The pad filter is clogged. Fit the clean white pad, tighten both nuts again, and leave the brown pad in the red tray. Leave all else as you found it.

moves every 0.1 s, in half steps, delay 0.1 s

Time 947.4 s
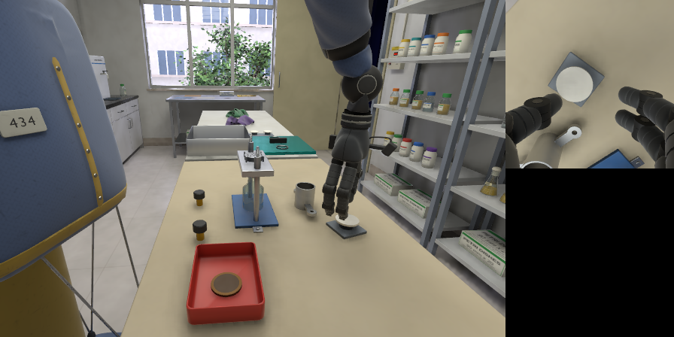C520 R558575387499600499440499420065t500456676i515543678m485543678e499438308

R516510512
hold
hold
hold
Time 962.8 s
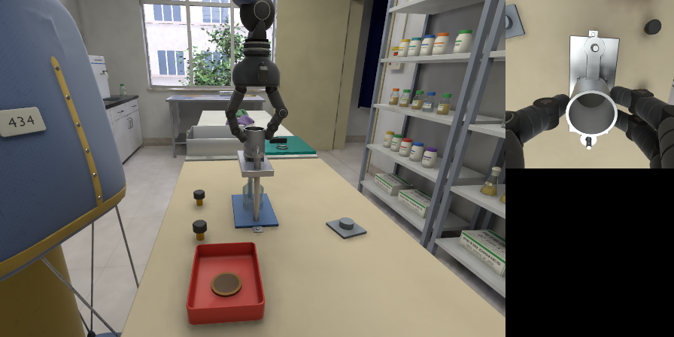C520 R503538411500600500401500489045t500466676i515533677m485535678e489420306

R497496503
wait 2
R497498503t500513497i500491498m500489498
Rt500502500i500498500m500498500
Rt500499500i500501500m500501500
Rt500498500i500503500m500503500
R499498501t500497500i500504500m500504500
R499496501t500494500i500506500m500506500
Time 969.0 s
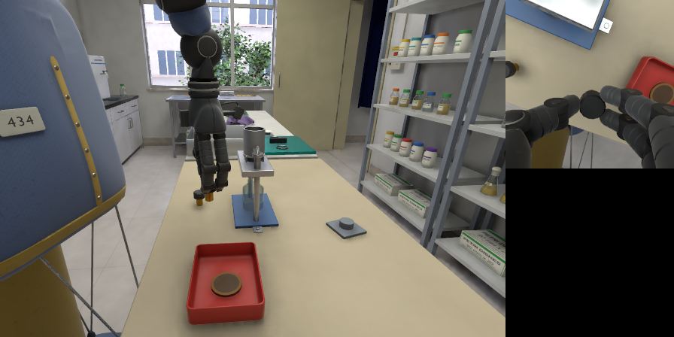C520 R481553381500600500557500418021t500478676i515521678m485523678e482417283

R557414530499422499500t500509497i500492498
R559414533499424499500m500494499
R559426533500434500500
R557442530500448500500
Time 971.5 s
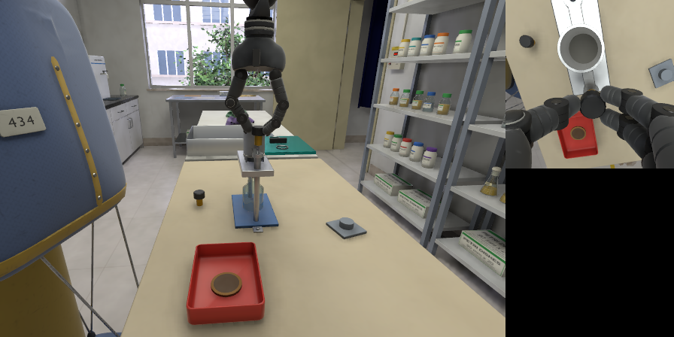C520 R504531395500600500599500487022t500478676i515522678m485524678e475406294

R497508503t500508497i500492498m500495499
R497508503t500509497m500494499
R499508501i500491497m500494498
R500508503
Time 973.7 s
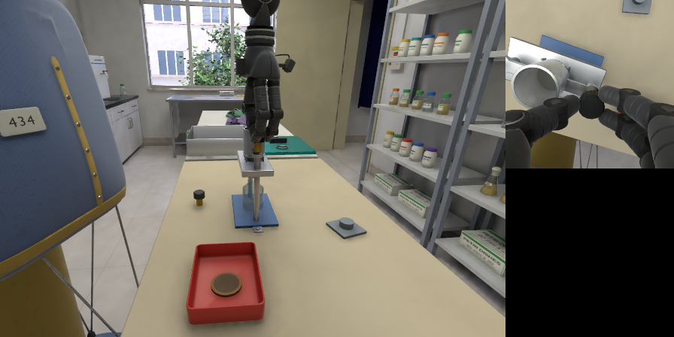C520 R505534395500600501521500402020t500477676i515519677m485522678e484417290

R497498500500596500500e514520495
R497498500500596500500t500519492i500488496m500491497
R496496498500596500500
R494496500500596500500
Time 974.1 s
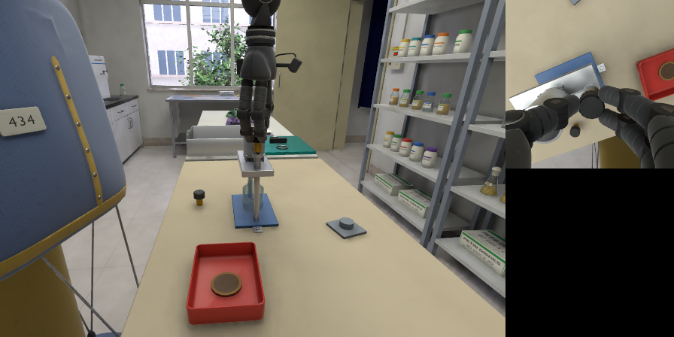C520 R505534395500600500451500413020t500477676i515519677m485522678e487422289

R496498501500596500500
R496498501500596500500e511520498
R494496503500596500500
R494496503500594500500
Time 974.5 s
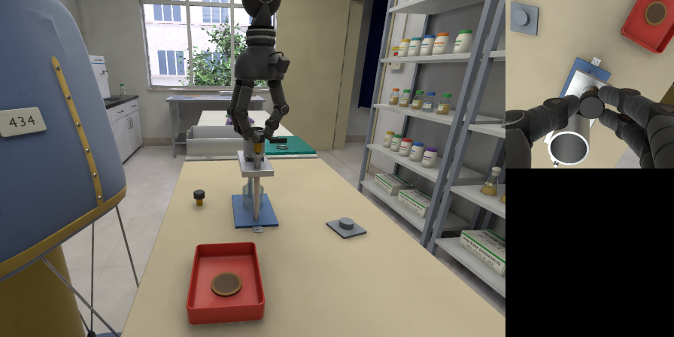C520 R505534394500600500405500468020t500477676i515519677m485522678e490426288

R496498504500592500500e499498501
R496498504500590500500e488480505
R494496505500590500500
R497496506501592499500e510518496
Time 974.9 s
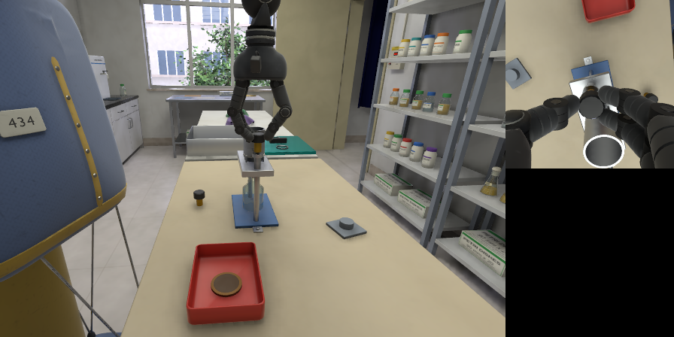C520 R505534394500600500407500536020t500477676i515519677m485522678e490426289

R497496506501594499500
R497496508501592499500e496490501
R498496507500588500500e488480505
R498498507500590500500e500500500
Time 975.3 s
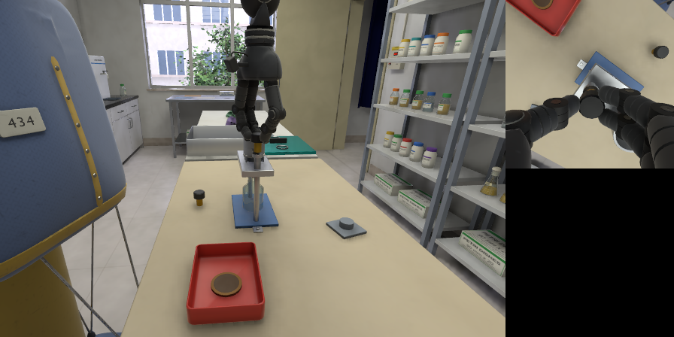C520 R504534394501600500451501587020t500477676i515519677m485521678e490425289

R501496507503594500500
R501496507501594499500e512518495
R501498507500590500500e493486504
R501496507500588500500e490482504
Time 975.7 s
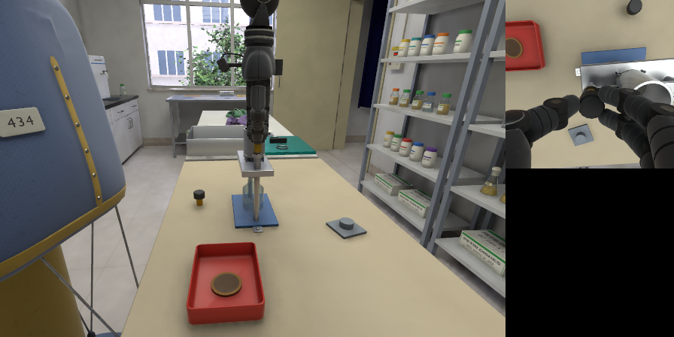C520 R504534394500600500519500598020t500477676i515519677m485522678e490426289

R503496506501590499500
R503496506501594499500e512520492
R504496504501574499500
R504496504501536499500
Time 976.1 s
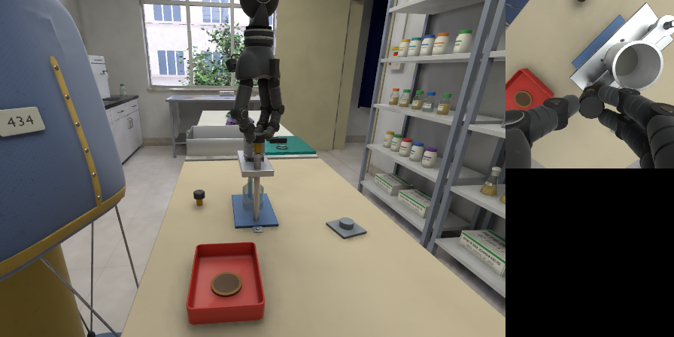C520 R504534394500600500573500568020t500477676i515519677m485521678e491428288

hold
hold
R503490503t500515494i500492497m500494498e490486501
R503484503500498500500t500505498i500497499m500498499e481472503
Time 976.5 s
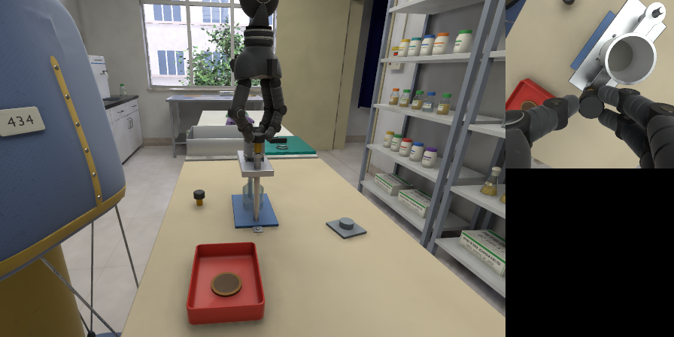C520 R504534394500600500576500565021t500477676i515519678m485521678e491427288

R503478503500486500500t500499500i500501500m500501500e482472501
R503472503499468499500t500498500i500502500m500502500
R500480503499440499500t500497500i500504500m500504500
R498494504500414500500t500496500i500507500m500505500
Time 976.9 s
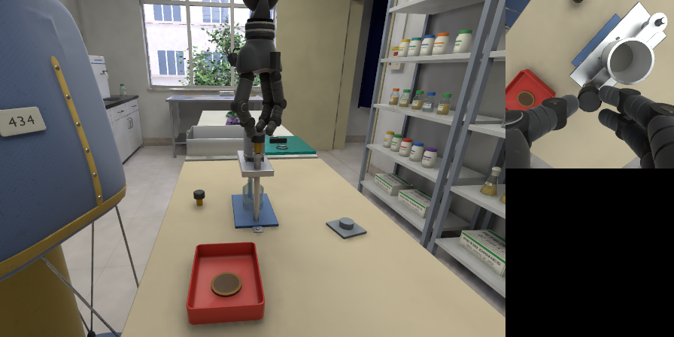C520 R504531394500600499557500582024t500475676i515521678m485523678e487422289

R500498503500404500500i500506500m500504500e486482499
R499498501500404500500t500498500m500503500
R497498503500404500500i500502500e483478505
R497498503499402499500
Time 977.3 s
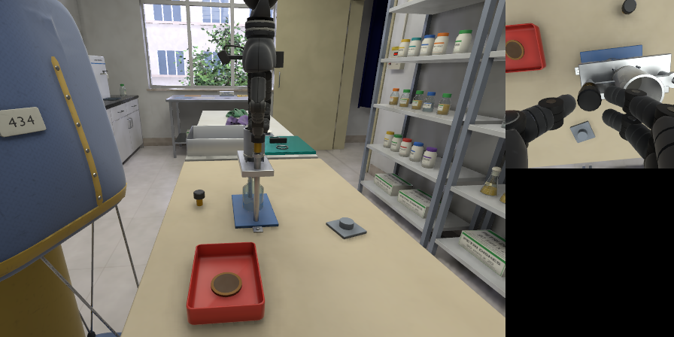C520 R505531395500600500487500599032t500472676i515526678m485527678e484417290

R497498503499402499500i500501500
R499498501499404501500e484480506
R500498503499404501500
R498498504500404500500
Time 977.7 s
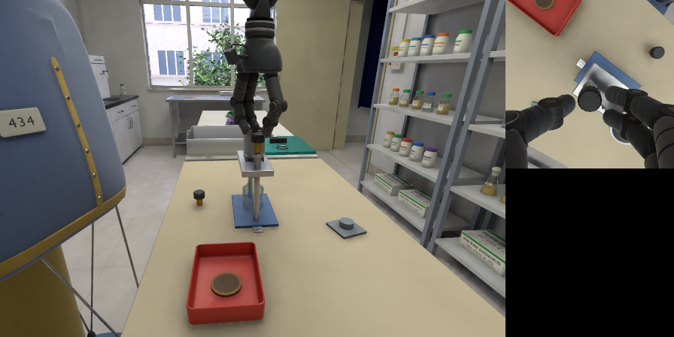C520 R505531395500600500423500564033t500471676i515527678m485527678e480412292

R497500503500404500500e483476508
R499498501499402499500
R497496503499402499500
R497498503500404500500e481478509
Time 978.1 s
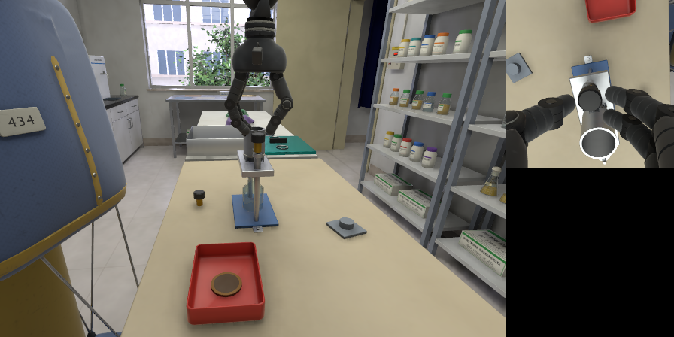C520 R504531395501600500400501495033t500471676i515527678m485527678e476406294

R500500503500404500500
R499498501500404500500
R499498501500404500500e478478512
R499498501499402499500
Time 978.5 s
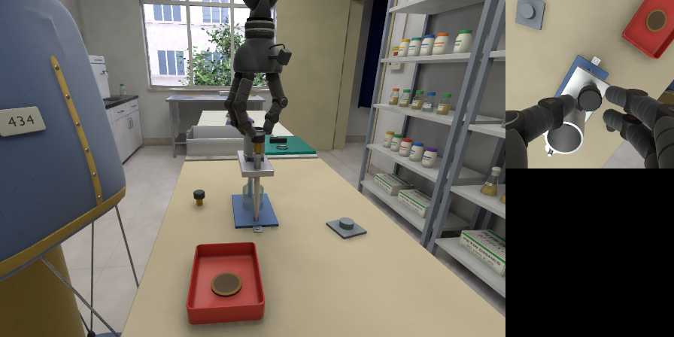C520 R505531394500600500429500429033t500471676i515527678m485527678e471401296

R498496504499402499500
R498498504499404501500e478480515
R499498501499404501500
R499498501500404500500e477478516
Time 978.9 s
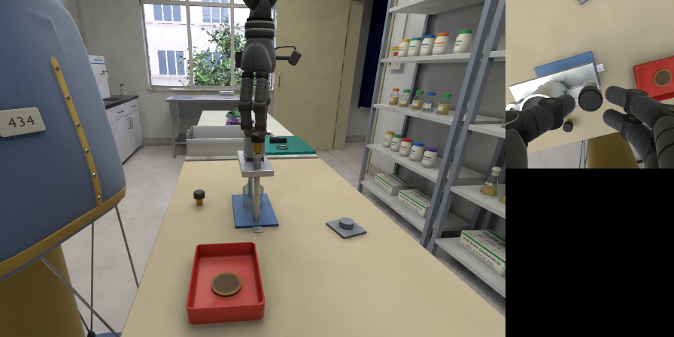C520 R505531394500600499496499400033t500471676i515527678m485527678e465395300

R497498503500404500500
R497498503500404500500
R500498503500402500500e476478519
R500498503500402500500
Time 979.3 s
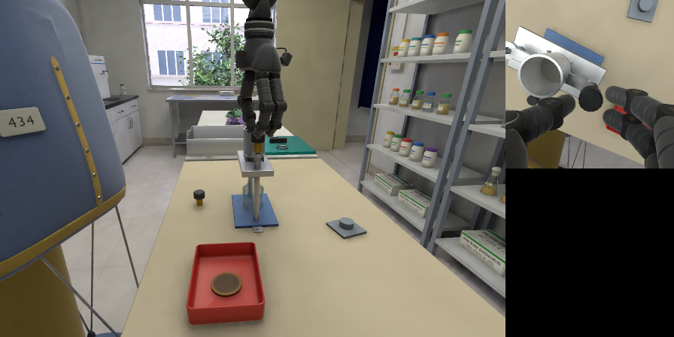C520 R505531395500600500565500424033t500471676i515527678m485527678e459390305

R497498503500404500500
R499498501499404501500e473480524
R499498501499422501500
R498498504500460500500
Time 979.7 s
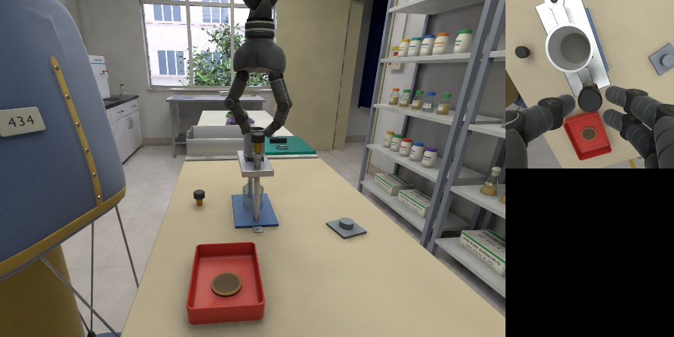C520 R504531395500600500598500483033t500471676i515527678m485527678e453385310

hold
hold
hold
R499508501t500504500i500496500m500495500
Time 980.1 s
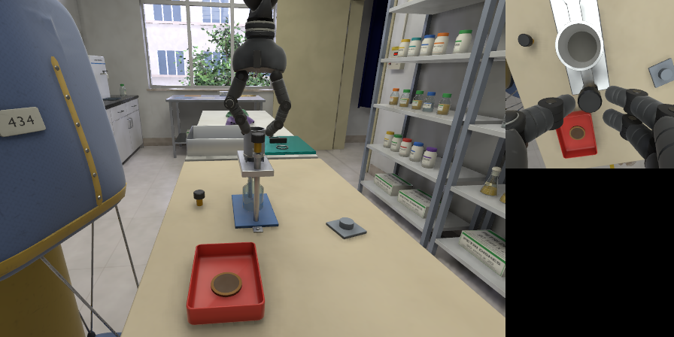C520 R505531395500600500599500487033t500471676i515527678m485527678e453385310

R499518501
R500516503t500504500i500496500
R500506503t500499500i500496500m500495500
R499500501500504500500i500496500m500496500
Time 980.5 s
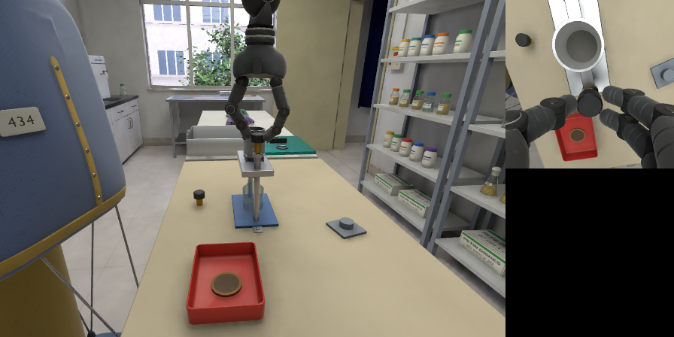C520 R505534394500600500599500487027t500473677i515523678m485522678e455387310

R499500501500514500500t500501500i500499500m500501500
R500500503500546500500t500509498i500496499m500496499
R500498503501580499500t500517494i500491496m500490496e522518483
R499498501500596497500t500518493i500489496m500488495
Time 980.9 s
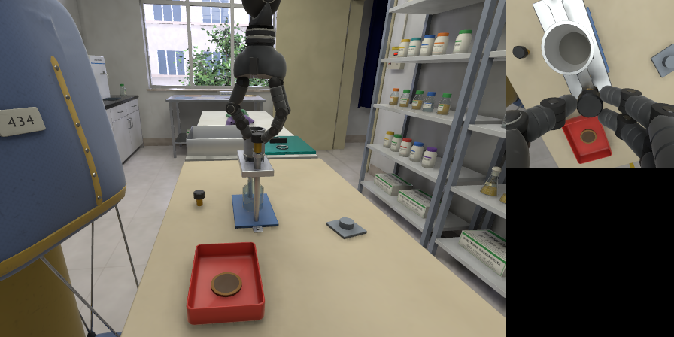C520 R505534394500600500589500454022t500475676i515519677m485520678e458389307

R499498501500600500500t500519492i500489496m500487495
R501496501500600500500t500521492i500488496m500486495
R500496503500598500500t500523490i500486494m500485494e526524481
R500496503500598500500t500524490m500484494
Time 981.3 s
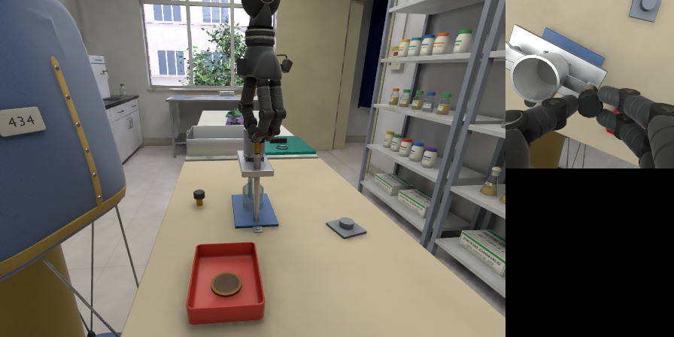C520 R505534394500600500533500406020t500476676i515519677m485519677e464394302

R499496501500600500500
R499496501500600500500i500486495e525524483
R500496500500598500500
R499496501499598499500
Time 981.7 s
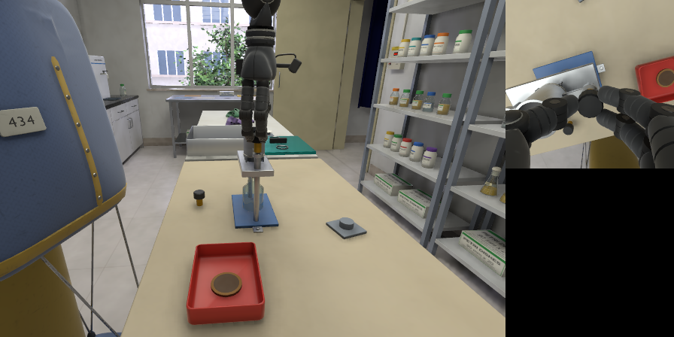C520 R505534394500600500459500409020t500476676i515518677m485519677e470400298

R499496501499598499500e522526485
R499496501500596500500
R499496501500594500500e522524485
R499496501501594499500
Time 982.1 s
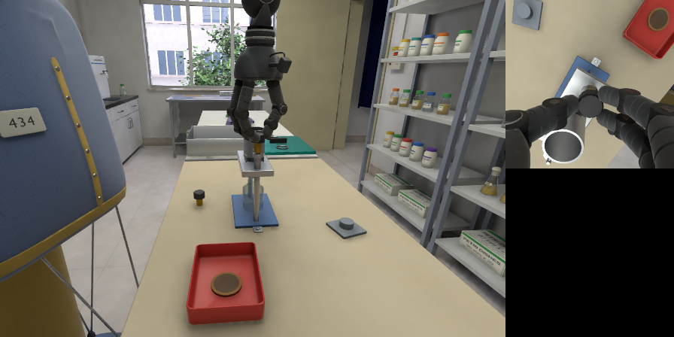C520 R505534394500600500408500460020t500476676i515519677m485519677e475406295

R499496501501594499500e520524487
R499496501500594500500t500522491i500487495m500485494
R499496501500594500500
R498496504500594500500e517524492
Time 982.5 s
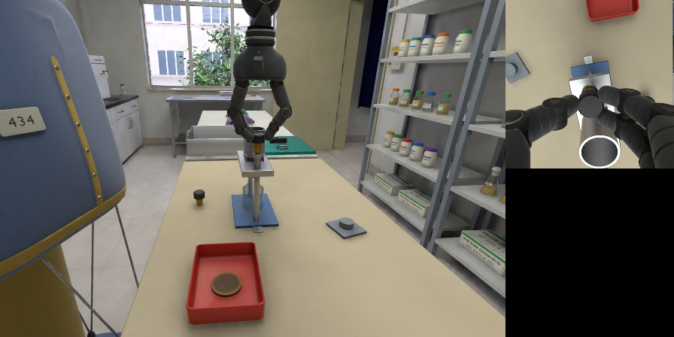C520 R505534394500600500405500530020t500477676i515519677m485520677e480411292

R498496504500594500500
R498496504499594499500
R498496504500596500500e517522492
R498496504500596500500
